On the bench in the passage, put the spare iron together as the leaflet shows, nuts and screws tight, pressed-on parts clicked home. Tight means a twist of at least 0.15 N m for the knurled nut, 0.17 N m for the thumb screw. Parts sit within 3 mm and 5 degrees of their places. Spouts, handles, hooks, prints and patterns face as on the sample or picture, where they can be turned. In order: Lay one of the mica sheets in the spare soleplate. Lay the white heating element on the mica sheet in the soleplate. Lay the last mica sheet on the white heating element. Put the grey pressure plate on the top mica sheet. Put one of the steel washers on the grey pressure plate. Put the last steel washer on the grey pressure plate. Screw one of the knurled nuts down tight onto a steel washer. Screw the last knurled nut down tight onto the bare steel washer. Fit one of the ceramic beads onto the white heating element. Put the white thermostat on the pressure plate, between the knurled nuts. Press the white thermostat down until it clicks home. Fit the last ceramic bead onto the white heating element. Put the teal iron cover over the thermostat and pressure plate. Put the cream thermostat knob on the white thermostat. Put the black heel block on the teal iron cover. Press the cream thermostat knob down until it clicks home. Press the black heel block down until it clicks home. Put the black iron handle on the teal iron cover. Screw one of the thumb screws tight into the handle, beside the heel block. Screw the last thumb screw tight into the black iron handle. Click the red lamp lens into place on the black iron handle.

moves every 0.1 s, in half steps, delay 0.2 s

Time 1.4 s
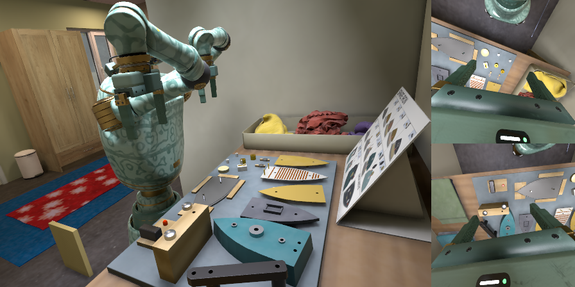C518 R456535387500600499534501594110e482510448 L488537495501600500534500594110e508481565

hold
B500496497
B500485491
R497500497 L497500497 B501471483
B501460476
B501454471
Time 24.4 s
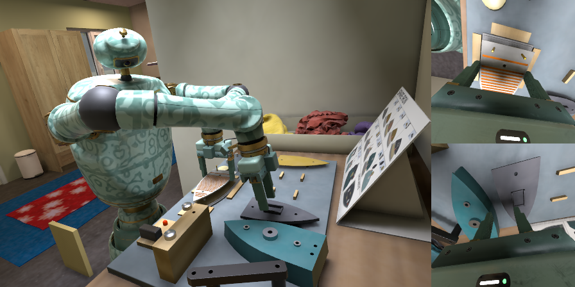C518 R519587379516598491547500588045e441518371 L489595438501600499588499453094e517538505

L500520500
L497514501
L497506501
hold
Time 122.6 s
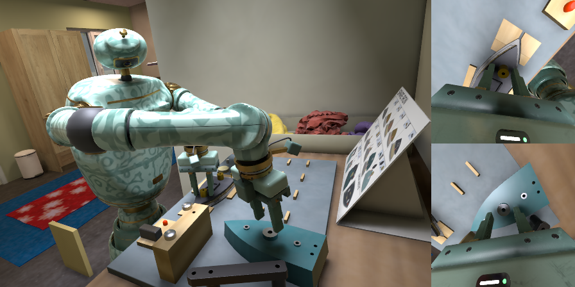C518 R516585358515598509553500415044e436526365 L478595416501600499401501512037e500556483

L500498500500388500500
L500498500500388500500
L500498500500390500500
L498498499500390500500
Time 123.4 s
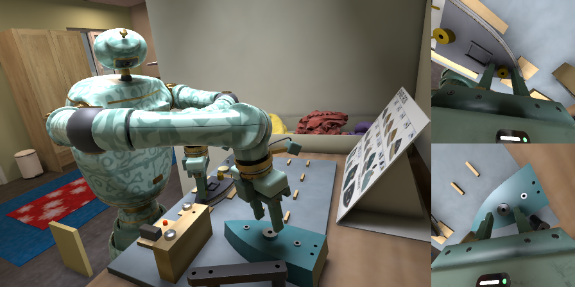C518 R516585358515598509553500415044e436526365 L477595416500600500500500400037e504541483

L499498502499388502500
L500498500500390500500e497472497
L500498500500390500500
L500500500499388502500
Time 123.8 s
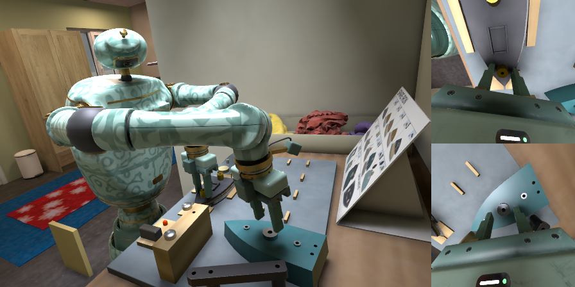C518 R516585358515598509553500415044e436526365 L477595416500600499576499435037e504533483

L500498500499388502500
L500498500500390500500
L499498502500390500500
L499498502499390502500
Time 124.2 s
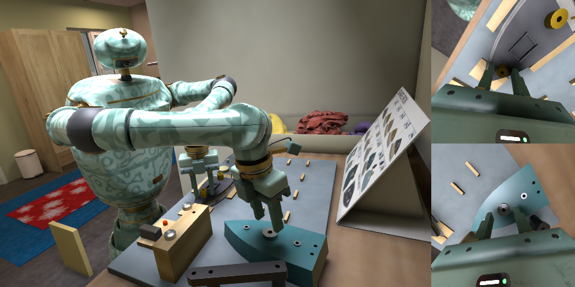C518 R516585358515598509553500415044e436526365 L478595415500600499599500513037e503526482

L501498503499388502500
L501498503500388500500
L499498502500390500500
L497498501499388502500
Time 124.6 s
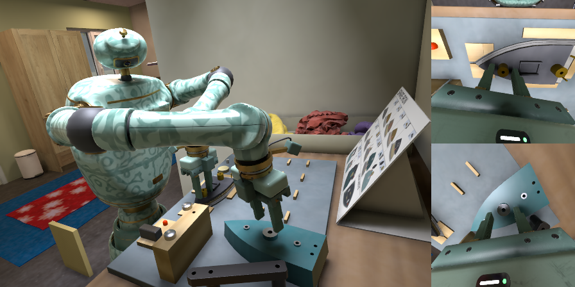C518 R516585358515598509553500415044e436526365 L478595416500600498556501583037e501518481

L500498500499414502500
L500498500500460500500
L499500502500490500476
hold
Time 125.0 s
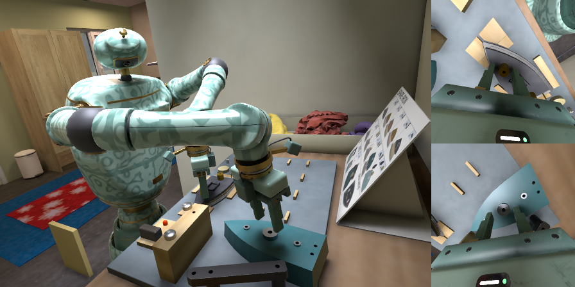C518 R516585358515598509553500415044e436526365 L478595416500600498482501598037e497510479

hold
hold
L499498497498526499500e502502501
L499498497498572499500
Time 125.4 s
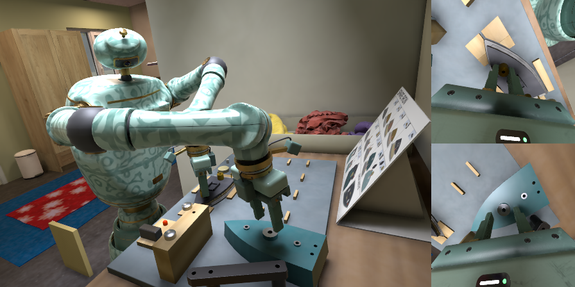C518 R516585358515598509553500415044e436526365 L478595416500600499477501597021e497510479

L499500497500602500500
L498500499500612500500
L498500499498612499500
L498500499498612499500
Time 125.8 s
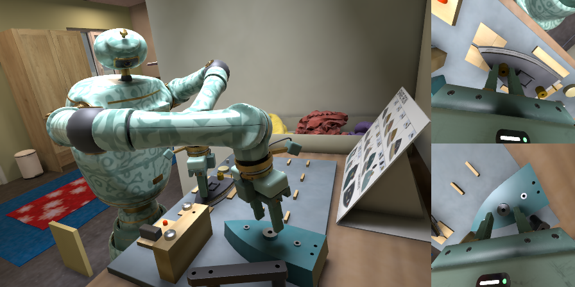C518 R516585358515598509553500415044e436526365 L478595416500600499512501599021e499514480

L497500501500612500500
L499500502500612500500
L499500502498612499500
L499500502500612500500
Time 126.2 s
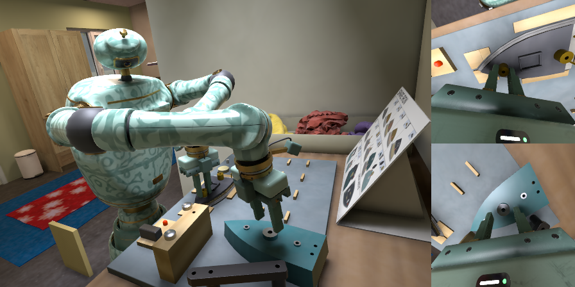C518 R516585357515598509553500415044e436526365 L478595415500600499588501548021e502523481

L501500504500612500500
L501500504500612500500
L503500503500612500500
L503500503498612499500
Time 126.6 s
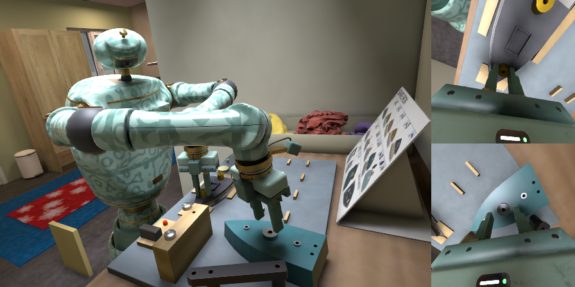C518 R516585357515598509553500415044e436526365 L477595415500600499594500466021e504531482

L503500503498612499500
L504502501498610499500
L506502502498610499500
L506502502498612499500
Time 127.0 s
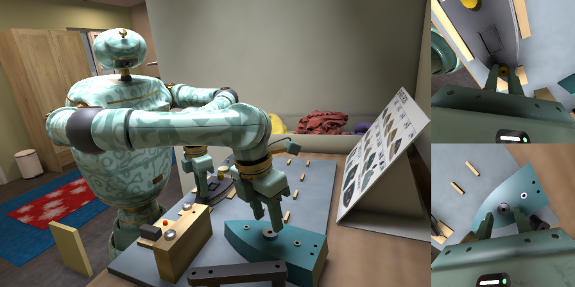C518 R515585357515598509553500415044e436526365 L477595416500600500536500407021e504539483

L506502500498612499500
L504502499498612499500
L505502498498610499500
L505502498498610499500
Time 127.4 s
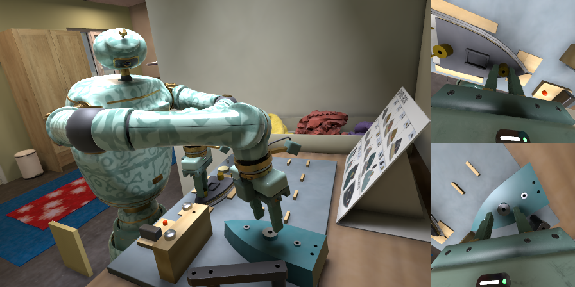C518 R516585358515598509553500415044e436526365 L477595416500600500454500411021e504546483

L503502497498612499500
L503502497498612499500e485540501
L501502496498612499500
L501502496500612500500
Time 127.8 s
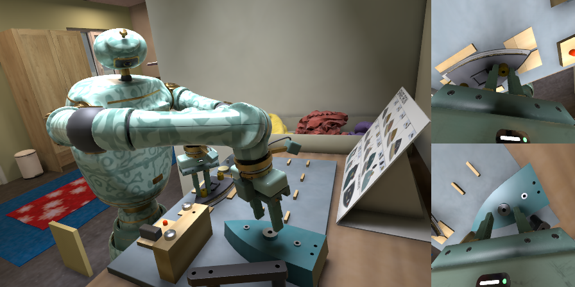C518 R516585358515598509553500415044e436526365 L477595417501600500403501475021e502552484

L499502496500588500500
L499502496499542502500
hold
hold
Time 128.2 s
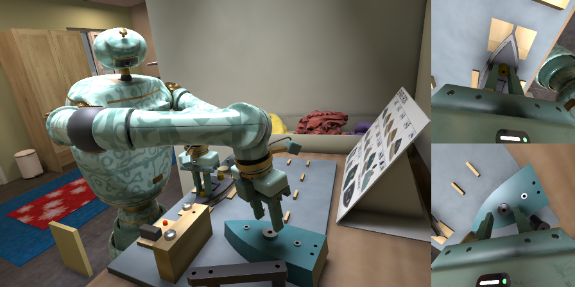C518 R516585358515598509553500415044e436526365 L478595416501600499413501550021e499559484

hold
L498502495500528500500
L498500495500560500500e486524497
L498500495499570502500
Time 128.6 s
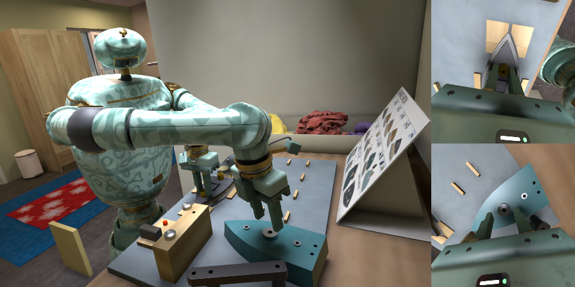C518 R516585358515598509553500415044e436526365 L478595416501600499416501554021e499559484

L497500497499566502500
L497500497500542500500
L495500496500516500516
hold
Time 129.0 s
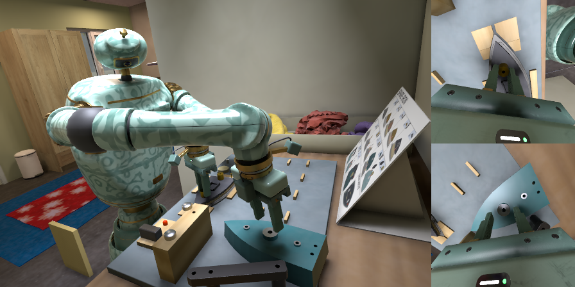C518 R516585358515598509553500415044e436526365 L478595416501600499450501587021e497563483

hold
hold
L499498502500492500500
L499500502500454500500
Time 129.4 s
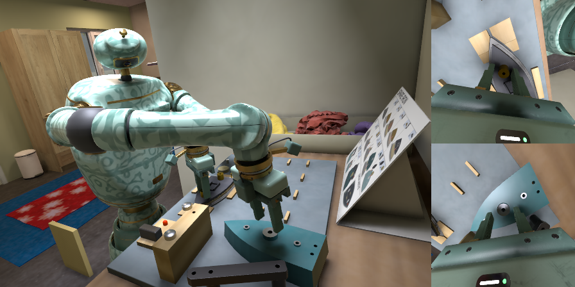C518 R516585357515598509553500415044e436526365 L478596415501600499456501590037e496564483

L499500502500416500500
L499498502500400500500e516476504
L499498502497396501500
L499498502498394499500
